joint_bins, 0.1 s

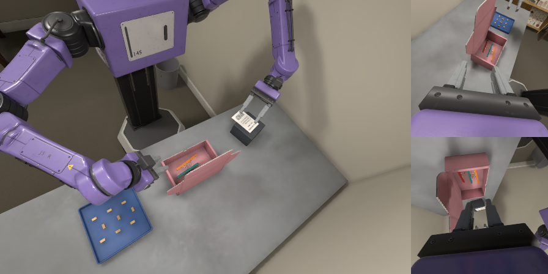R joints 75 59 109 89 92 97 86, 529 -212 207, -8 66 -74, -100 -6 6, 30. L joints 144 30 10 100 46 -51 84, 555 160 235, 21 -76 -61, -96 -26 -1, 56. Torso joints 708. Base. Camera 720 -294 777, -29 41 -87, 60 78 16

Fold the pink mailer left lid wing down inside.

117 123 136 116 150 121 116 81 114 118 134 107 127 114 136 116 128 128 128 128
